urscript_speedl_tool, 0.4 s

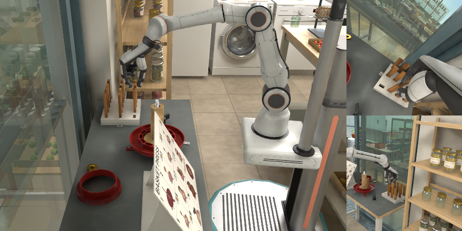R -162 695 1523, 6 100 0, -100 6 -4, 7, tips 21 46 177, 22 86 178, 9 62 105, -14 57 94, -31 56 85. Base. Camera 870, 1 49 87, 100 -2 0

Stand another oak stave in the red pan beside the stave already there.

speedl(in_tool([-0.001, 0.003, 0.070, 0.00, 0.00, 0.00]), a=5)
rq_move(255)
set_thumb([0.000, 0.016, 0.000])
set_index([0.003, -0.016, 0.000])
set_middle([0.000, 0.000, 0.000])
set_ring([0.000, 0.000, 0.000])
set_little([0.000, 0.000, 0.000])
set_base([0.000, 0.000, 0.000])
